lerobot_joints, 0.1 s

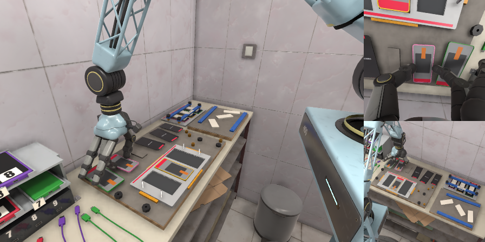R joints -1 44 -1 107 1 29 -86, 700 5 48, 0 0 -100, 9 100 0, 38, tips 0 -32 176, 30 125 156, 0 30 178, -30 122 159. Torso joints 480. Camera 309 418 447, 33 -84 -43, -93 -37 1
{"j1.pos": -1.3, "j2.pos": 44.4, "j3.pos": -1.1, "j4.pos": 106.6, "j5.pos": 1.5, "j6.pos": 29.3, "j7.pos": -85.5, "grip.pos": 25, "thumb_x.pos": 0.0, "thumb_y.pos": -31.7, "thumb_z.pos": 175.9, "index_x.pos": 30.3, "index_y.pos": 124.7, "index_z.pos": 156.5, "middle_x.pos": 0.0, "middle_y.pos": 29.6, "middle_z.pos": 178.2, "ring_x.pos": -30.3, "ring_y.pos": 122.4, "ring_z.pos": 159.1, "t1.pos": 480.0}

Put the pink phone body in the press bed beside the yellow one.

{"j1.pos": -1.2, "j2.pos": 44.5, "j3.pos": -1.1, "j4.pos": 106.6, "j5.pos": 1.5, "j6.pos": 29.1, "j7.pos": -85.5, "grip.pos": 25, "thumb_x.pos": 0.0, "thumb_y.pos": -32.5, "thumb_z.pos": 176.2, "index_x.pos": 30.3, "index_y.pos": 124.4, "index_z.pos": 156.9, "middle_x.pos": 0.0, "middle_y.pos": 29.5, "middle_z.pos": 178.3, "ring_x.pos": -30.3, "ring_y.pos": 125.3, "ring_z.pos": 156.3, "t1.pos": 480.0}
